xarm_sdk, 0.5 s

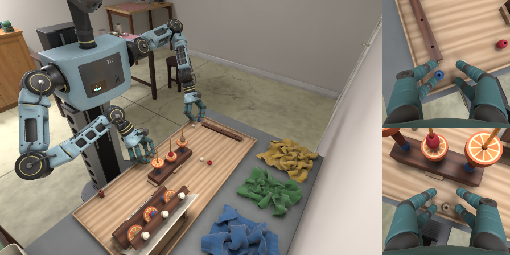R 393 -62 53, 49 17 -86, 32 -95 0, 35, tips 19 -25 131, 19 26 131, -19 26 131, -19 -26 131. L 390 306 43, 48 -18 -86, -35 -94 0, 33, tips 19 25 131, 19 -25 131, -19 -25 131, -19 25 131. Base. Camera 910 -486 736, -45 64 -63, 81 59 2
right.set_servo_cartesian([393.5, -61.9, 52.6, 179.9, -31.0, 19.0])
right.set_gripper_position(270)
right.move_thumb(18.6, -25.4, 131.2)
right.move_index(18.6, 26.2, 131.2)
right.move_middle(-18.6, 25.9, 131.2)
right.move_ring(-18.6, -26.4, 131.1)
left.set_servo_cartesian([389.8, 306.1, 43.4, 179.8, -31.1, -20.1])
left.set_gripper_position(254)
left.move_thumb(18.6, 24.9, 131.2)
left.move_index(18.6, -24.7, 131.4)
left.move_middle(-18.6, -24.9, 131.1)
left.move_ring(-18.6, 25.1, 131.0)
base.move(0.0, 0.0, 0.0)

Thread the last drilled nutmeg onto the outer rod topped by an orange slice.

right.set_servo_cartesian([392.9, -62.1, 35.3, 180.0, -31.0, 19.0])
right.set_gripper_position(139)
right.move_thumb(18.6, -21.8, 131.0)
right.move_index(18.6, 20.6, 130.7)
right.move_middle(-18.6, 20.1, 130.7)
right.move_ring(-18.6, -21.1, 130.7)
left.set_servo_cartesian([389.9, 306.3, 43.3, 179.8, -31.1, -20.1])
left.set_gripper_position(253)
left.move_thumb(18.6, 24.8, 131.1)
left.move_index(18.6, -24.7, 131.3)
left.move_middle(-18.6, -24.4, 130.8)
left.move_ring(-18.6, 24.6, 130.4)
